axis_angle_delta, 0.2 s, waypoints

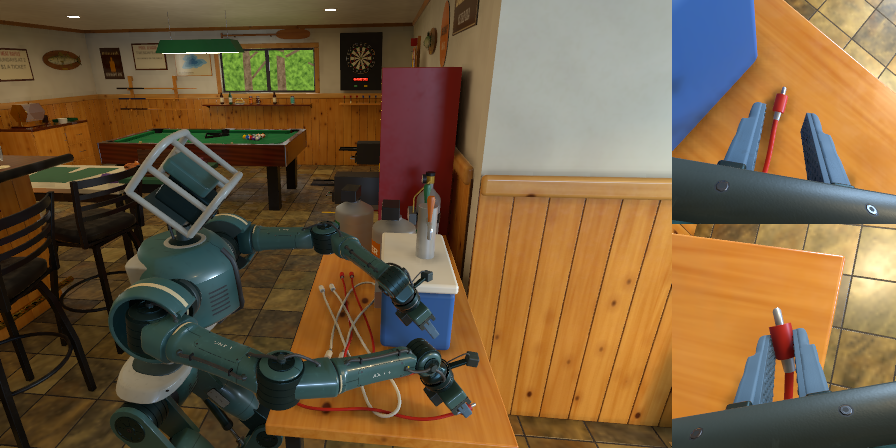R 723 -138 864, 51 23 -83, 40 -92 -1, 17. L 659 50 943, 50 28 -82, 47 -88 -1, 33. Base. Camera 526 -907 1605, -11 93 -36, 99 12 -1

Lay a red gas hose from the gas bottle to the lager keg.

right position: 0.0 0.1 -0.1; rotation: -0.94 -0.34 0.11 0.2; gripper: 0.0
left position: -1.2 -0.5 -6.1; rotation: -0.37 0.64 -0.67 4.4
base: 0.0 0.0 0.0
